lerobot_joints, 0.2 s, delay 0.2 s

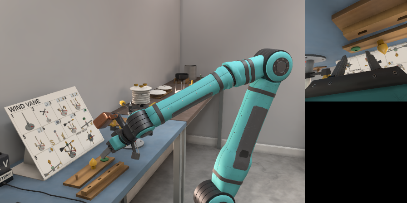R joints -42 -26 141 -54 43 82, 447 183 850, 73 -8 -68, 11 99 0, 56. Camera -247 1070 1340, 47 -85 -24, -88 -48 -1
{"j1.pos": -42.0, "j2.pos": -25.6, "j3.pos": 140.9, "j4.pos": -53.7, "j5.pos": 42.9, "j6.pos": 82.0, "grip.pos": 51}

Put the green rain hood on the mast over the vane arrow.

{"j1.pos": -39.5, "j2.pos": -23.4, "j3.pos": 141.4, "j4.pos": -55.7, "j5.pos": 39.6, "j6.pos": 83.4, "grip.pos": 51}
